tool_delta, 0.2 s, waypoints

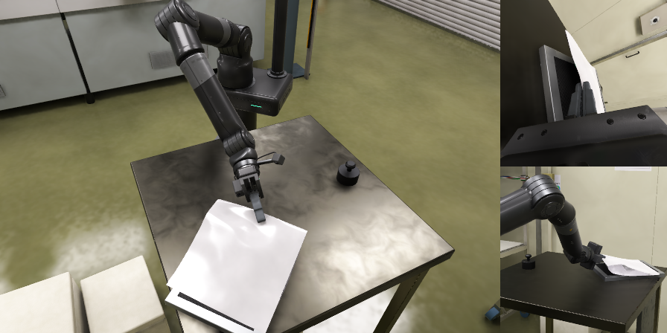R 30 651 549, 25 30 -92, -15 -93 -34, 2. Camera 1534, 0 66 75, 100 -1 0

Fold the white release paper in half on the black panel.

R500500500500500500528
